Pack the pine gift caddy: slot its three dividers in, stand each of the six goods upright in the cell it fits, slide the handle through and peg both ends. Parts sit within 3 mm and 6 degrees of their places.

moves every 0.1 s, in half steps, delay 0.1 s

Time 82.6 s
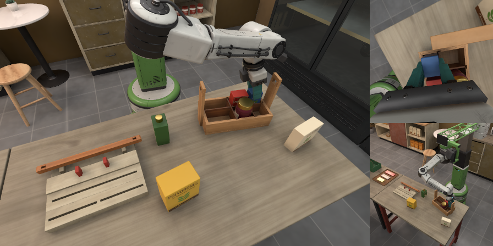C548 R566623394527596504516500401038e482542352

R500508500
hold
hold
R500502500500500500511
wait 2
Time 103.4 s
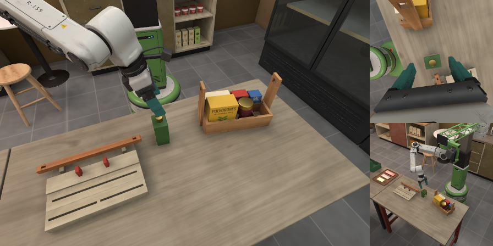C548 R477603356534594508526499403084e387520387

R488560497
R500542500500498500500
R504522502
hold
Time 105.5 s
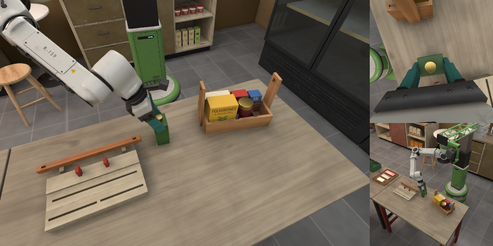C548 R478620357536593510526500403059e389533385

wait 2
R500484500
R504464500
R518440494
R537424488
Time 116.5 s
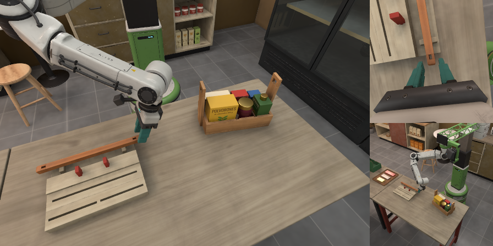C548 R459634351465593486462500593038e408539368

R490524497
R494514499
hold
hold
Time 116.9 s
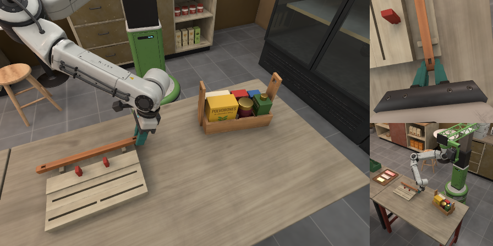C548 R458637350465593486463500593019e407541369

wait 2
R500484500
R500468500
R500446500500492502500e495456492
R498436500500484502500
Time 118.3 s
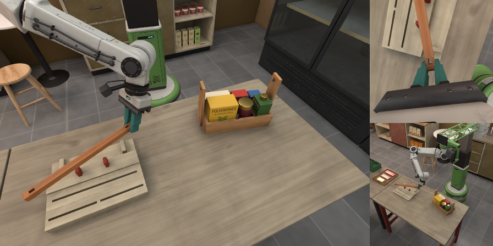C548 R455619350476593471423500564019e399518373

R490484501500462500500e488458517
R488486501500464500500e484452520
R488486503500464500500e484454522
R490486503500462500500e484458524
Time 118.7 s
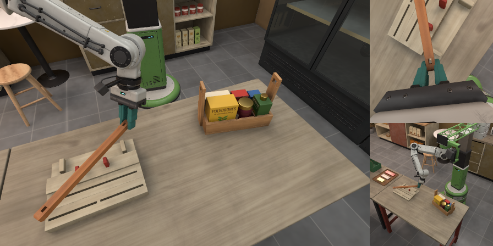C548 R452616351485593466408499540019e396509377

R488486503498462500500e484458526
R488486503498462500500e475468535
R488486503500462500500e472482541
R488486503500462500500e468486545
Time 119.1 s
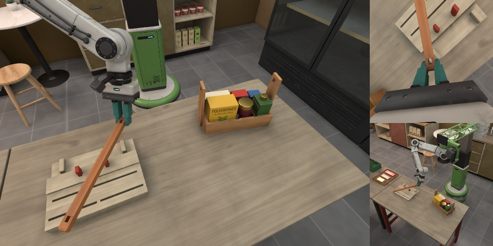C548 R450613351495593463401500512019e392502384

R488488503500464500500e465494550
R488488505500464500500e463498554
R488488505498462500500e463498556
R486486505498462498500e471494553
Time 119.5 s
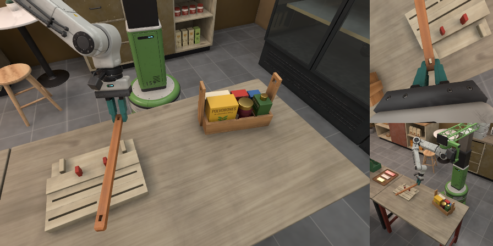C548 R448611352505593463401499484019e385501394

R486488505500462498500e477494548
R486488505500462500500e480492544
R486488505500462500500e484492540
R486488505500462500500e486496538
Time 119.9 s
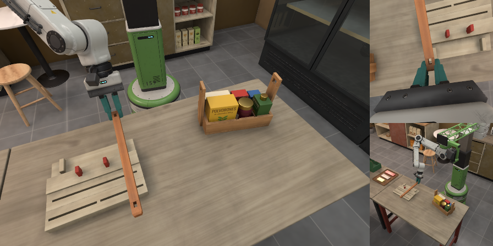C548 R445608353516593466410500457019e381499404

R486490505498462500500e484502540
R489490507498462500500e478510544
R486488505500462498500e475530553
R486488505500462498500e475534553
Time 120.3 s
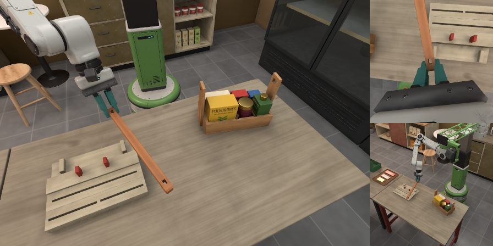C548 R442606355524593472425499434019e377501413

R487490507498462498500
R487488507498462500500
R485490510500460500500
R485490510500460500500
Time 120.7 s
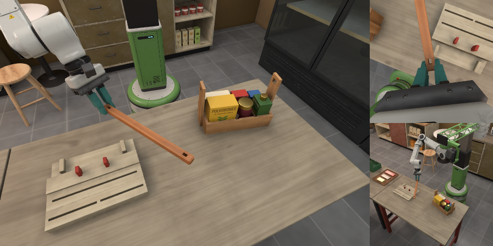C548 R439604356531593480447500415019e374506420

R485490510500462500500
R485490508500462500500
R485490508500462500500
R485492510500462498500
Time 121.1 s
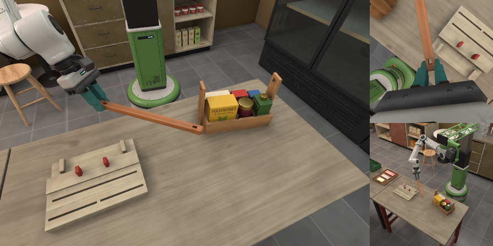C548 R436602358535593490473500404019e372510424

R483492512500462498500
R481494512500464500500
R485500511500464500500
R487510513500468500500
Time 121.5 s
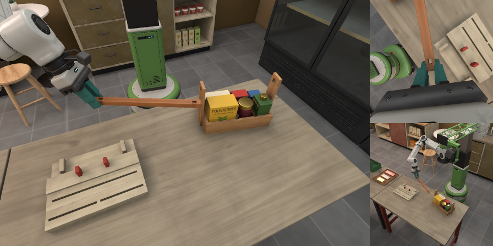C548 R432601360537593500500500400019e372513425

R497518512500476500500
R505522510500486500500
R506514503
R502504502500498498500
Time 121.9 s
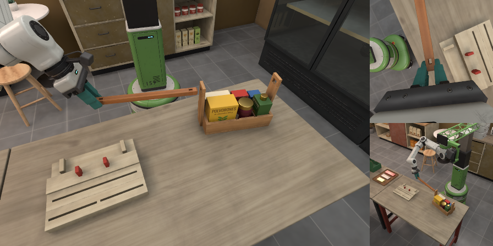C548 R432605363536593506516500401019e372516423

hold
hold
R506498499
R512498499
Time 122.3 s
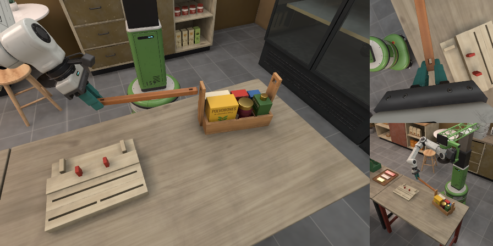C548 R432605363537593506516500401019e372516424

R516498500
R518498502502498498500
R520500504
R522500504
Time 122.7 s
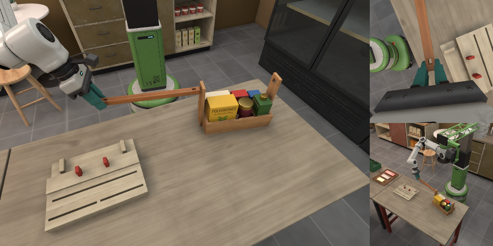C548 R436605363537593507517500402019e372516421

R525498506
R531498505
R547498509
R563498512
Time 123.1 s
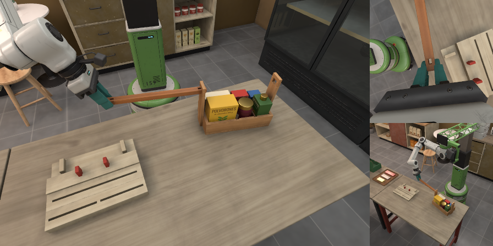C548 R442605364537593507517500401019e373515417

R574498513
R578500515
R578500517
R578498515
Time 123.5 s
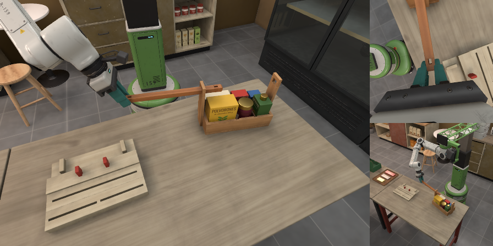C548 R457605366537593507517501401019e377515406

R578498515
R578498515
R578498515
R578498515
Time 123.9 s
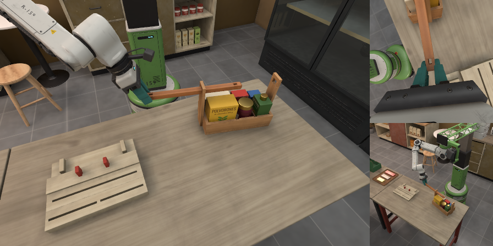C548 R474605369537593507517501401019e384515392

R578498515
R576498515
R570498513
R559498510
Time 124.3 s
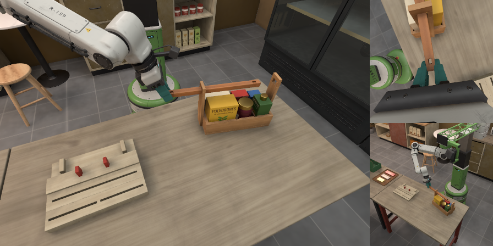C548 R490605372537593507517501401019e395516377

R543498508
R531498507
R525498506
R522498504
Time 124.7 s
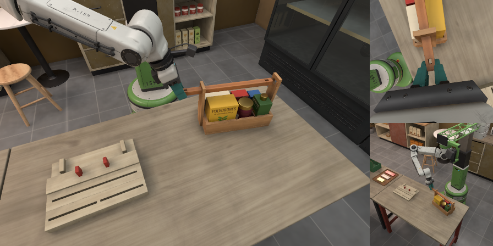C548 R498605374537593507517501401019e402517371

R522498504
R525498506
R525498506
R525498506
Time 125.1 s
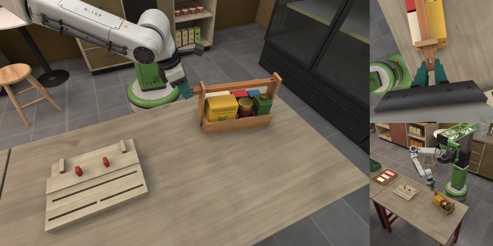C548 R503605375537593507517501401019e406518367

R525498506
R522498504
R514498503
hold
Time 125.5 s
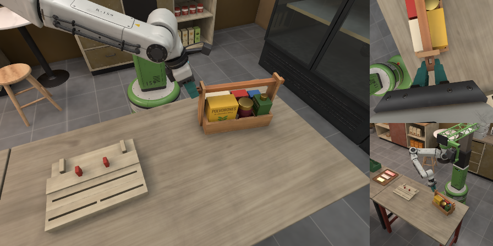C548 R508605375537593507517501401019e410519364

hold
hold
R500500502500500500513
hold
hold
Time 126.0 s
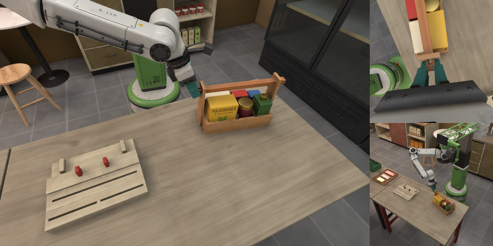C548 R509605375537593507517500401019e411519364

R500498500
hold
hold
R500500500
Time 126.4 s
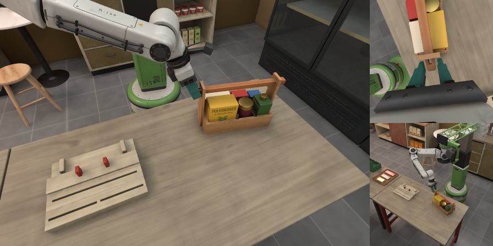C548 R509605375537593507517501401032e411519364

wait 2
R494486499
R486468497500500500497
R471448491500502500500
R458438484498506502500
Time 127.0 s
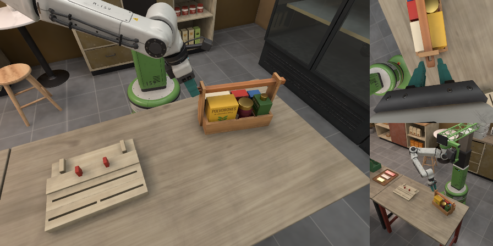C548 R505598374537593507517500401032e407514367

R439446470497516506500
R428462459493526511500
R429480455489530513500
R437494456485530515500
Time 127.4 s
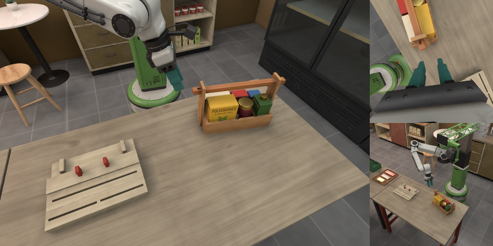C548 R492590367531595496501496400030e398502377

R442502457484530518500
R442504459484530518500
R442508457483530516500
R442510457483532514500
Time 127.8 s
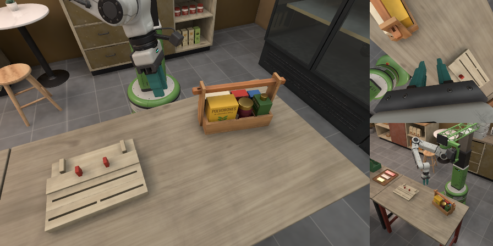C548 R479591358517596480480483403029e397495380

R437512456483532512500
R433514452485534510500e491494513
R425516447491536507500
R420518443494538503500
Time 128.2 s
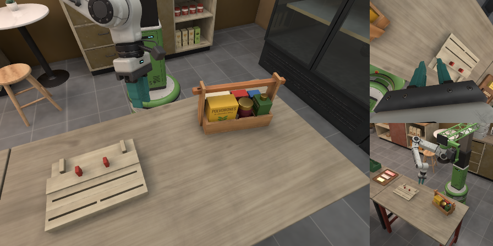C548 R465594348504595468458472413029e395494384

R416520444496538498500
R416522444498536496500
R418524446503536494500
R423524449509534491500
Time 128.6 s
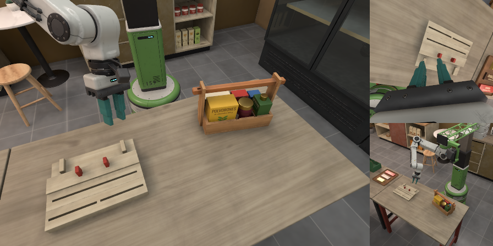C548 R447599336497595467436473428029e388499390

R429524455515532490500
R438526460519528490500
R444528465523526490500
R447530469525526492500
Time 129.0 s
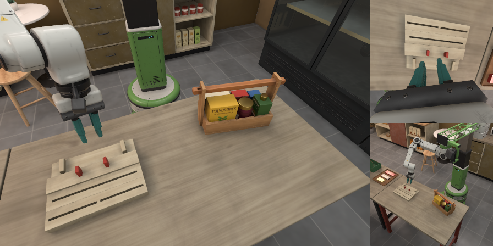C548 R433605327499598481420488441029e385507392

R447536469524528494500
R449546469522528496500
R453560472518524498500
R461570476510520501500
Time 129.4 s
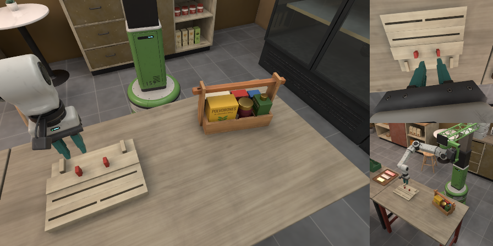C548 R422614321501600498410500457029e387518387

R474562484504512502500
R489542493
R498520498
hold
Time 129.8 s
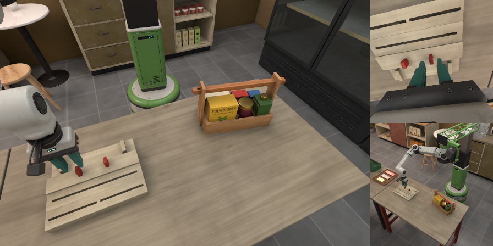C548 R419624319500600500408500462029e389525384

hold
R500498500500502500500
hold
R500500500500500500500
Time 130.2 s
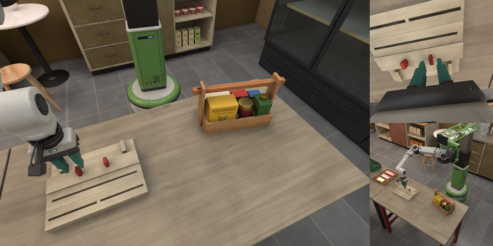C548 R419624319500600500407500463029e389525384

hold
R500510502
R502520502500500500471
R502526500
R502524500
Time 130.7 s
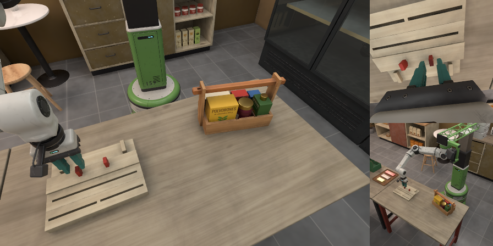C548 R419627319500600500407500462029e390527384

R500514500
R500504500
hold
hold
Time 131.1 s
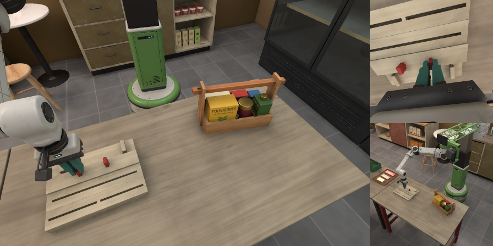C548 R419630319500600500407500462010e390529383

hold
R500486500
R500470500
R500456502
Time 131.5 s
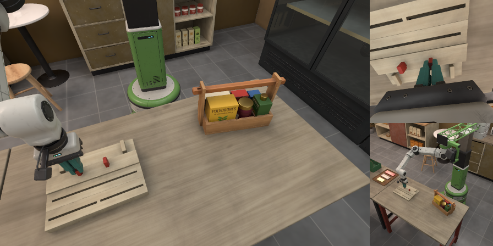C548 R419627319500600500407500462009e390527384

R507448505
R526438516500502500500
R545432530496504500500
R564436540490504503500
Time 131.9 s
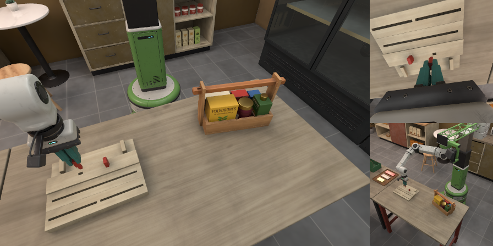C548 R424614322500600498407499464009e388517386

R575446545482506504500
R583454548474506504500
R585458550470506503500
R587460552472506499500
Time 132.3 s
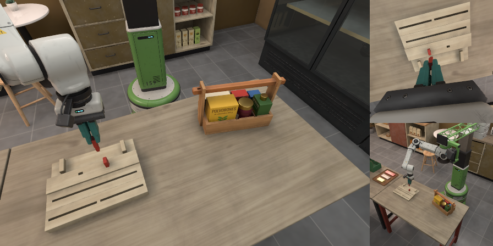C548 R441604332496598481406490468009e390502387

R589462552478506496500
R590462554487506493500
R588462556495506490500
R588462558501506490500
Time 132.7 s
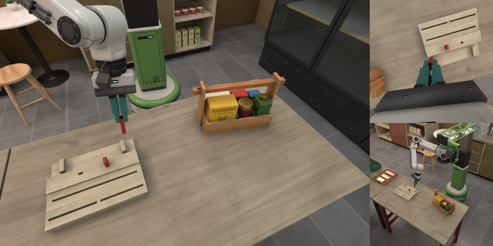C548 R460596343499595470404491473009e394496383

R590462558503506490500
R590464560509506491500
R588464562517506492500
R587466564526506497500
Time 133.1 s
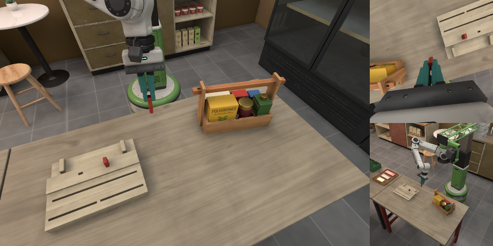C548 R479588355504597476403499478009e403495375

R587466564532506501500
R589472564531506505500
R589480564527506505500
R584498556517504504500
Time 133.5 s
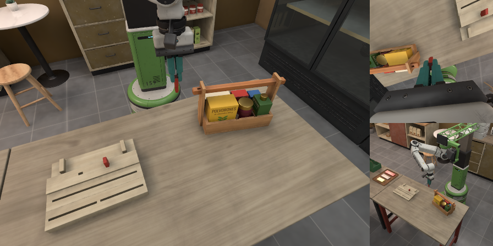C548 R498582369501600497402500482009e420495362

R573514545508502503500
R551524529
R528528515
R511518505
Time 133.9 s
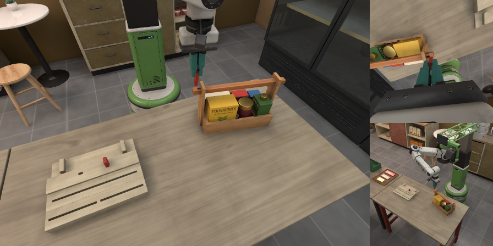C548 R509587376499600500401499483009e435499355

R502506500
hold
hold
R504502502
R506504503500502500500
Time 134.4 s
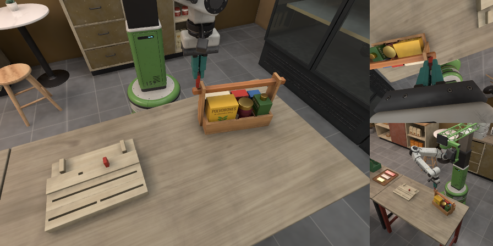C548 R510588376500600500401500483009e436500354

R506506503
R506508501
R504510500
R502512500
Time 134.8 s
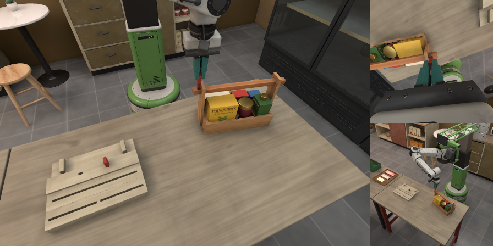C548 R511589376500600500401500484009e438501353

R500514500
R500516502502500500500
R500518502
R500520500
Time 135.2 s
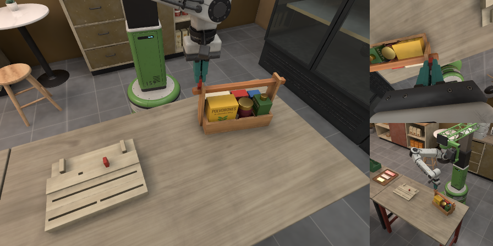C548 R511592376500600501401500484009e438504353

R500516500
R498512500
hold
R500502500
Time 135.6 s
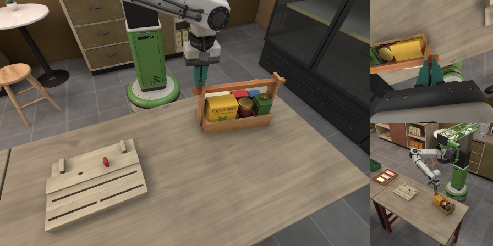C548 R511595376500600501401500484009e438506352

hold
hold
R500502500500500500514
hold
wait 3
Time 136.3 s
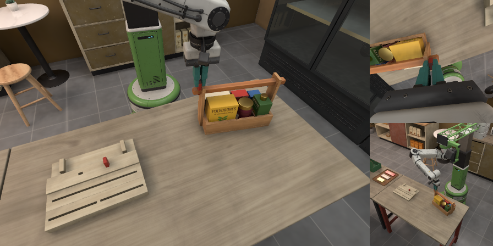C548 R511596376500600501401500484020e438506352

R500500500
hold
hold
R500484500
R498468498500500500506
